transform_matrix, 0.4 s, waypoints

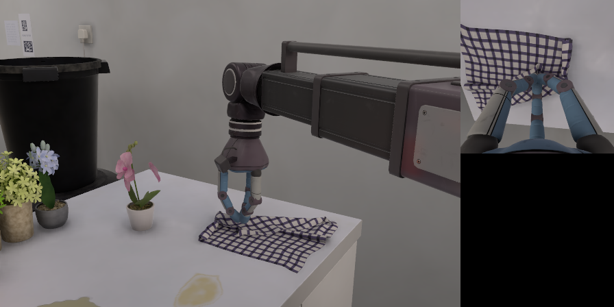R 692 198 1018, -8 5 -100, 92 39 -5, 0, tips 0 -7 147, 5 3 147, -6 3 146. Camera -77 369 1367, 94 -18 -28, -19 -98 0
matrix: -0.390 0.918 -0.076 0.692 0.918 0.394 0.052 0.198 0.077 -0.050 -0.996 1.018; gripper: 0.000; thumb: 0.000 -0.007 0.147; index: 0.005 0.003 0.147; middle: -0.006 0.003 0.146

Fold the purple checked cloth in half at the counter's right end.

matrix: -0.119 0.992 -0.046 0.693 0.991 0.121 0.060 0.194 0.065 -0.038 -0.997 1.018; gripper: 0.041; thumb: 0.000 -0.030 0.147; index: 0.028 0.015 0.147; middle: -0.028 0.016 0.146
